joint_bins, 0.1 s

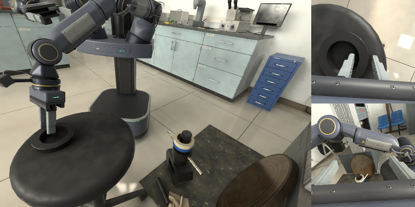R joints 23 26 -7 132 81 73 26, 392 -130 868, 44 90 -7, 87 -44 -21, 110. L joints -17 92 4 37 140 -43 9, 693 -50 578, 35 -4 -94, -50 -85 -15, 37. Torso joints 366. Camera 1002 274 900, -84 1 -54, -4 100 8

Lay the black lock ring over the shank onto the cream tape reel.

128 128 128 128 128 128 128 255 128 128 128 127 128 127 127 0 128
